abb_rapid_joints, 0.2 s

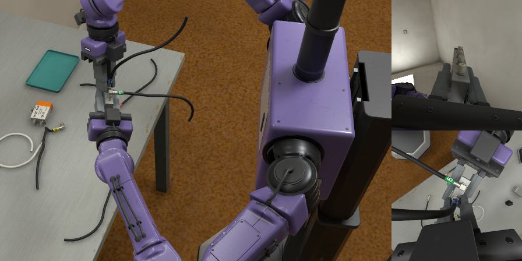R joints 129 19 68 83 -18 -91 -67, 503 0 1153, 0 25 -97, 51 83 21, 15. L joints 73 57 97 117 5 -15 -114, 507 3 1109, 31 -95 0, 92 30 26, 24. Torso joints 764. Camera 231 833 2049, 4 -63 -78, -99 -11 4
T_ROB_R: MoveAbsJ [128.6,19.3,68.2,83.4,-18.1,-91.3,-66.7], vmax, fine, tool0;
T_ROB_R: g_MoveTo 15.5;
T_ROB_L: MoveAbsJ [73.0,57.0,96.8,116.5,4.7,-15.0,-114.1], vmax, fine, tool0;
T_ROB_L: g_MoveTo 24.0;
Set_torso [764.4];

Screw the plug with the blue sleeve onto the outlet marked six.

T_ROB_R: MoveAbsJ [126.3,15.8,70.8,78.5,-16.7,-100.1,-79.5], vmax, fine, tool0;
T_ROB_L: MoveAbsJ [73.0,56.9,96.8,116.6,4.7,-14.9,-114.1], vmax, fine, tool0;
T_ROB_L: g_MoveTo 0.4;
